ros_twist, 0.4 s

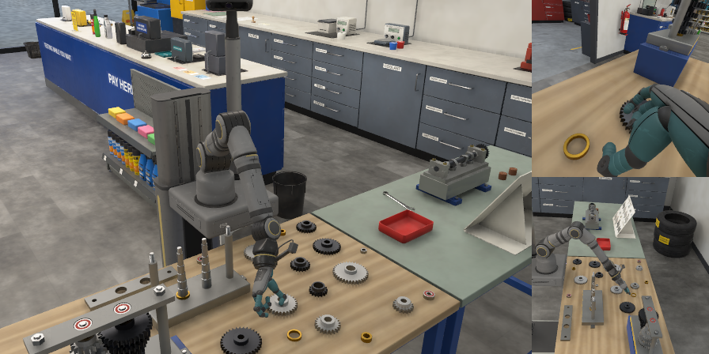R 610 -154 883, 55 15 -82, 25 -97 -1, 31, tips 13 9 91, 13 69 91, 5 36 62. Base. Camera 1442 -781 1733, -74 53 -41, 58 81 0

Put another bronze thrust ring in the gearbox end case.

twist: {linear: {x: 0.023, y: 0.026, z: -0.027}, angular: {x: 0.00, y: 0.00, z: -0.01}}
gripper: {position: 0.031}
thumb: {thumb_x: 0.000, thumb_y: 0.000, thumb_z: 0.000}
index: {index_x: 0.000, index_y: 0.000, index_z: 0.000}
middle: {middle_x: 0.000, middle_y: 0.000, middle_z: 0.000}
cmd_vel: {linear: {x: 0.000, y: 0.000}, angular: {z: 0.000}}
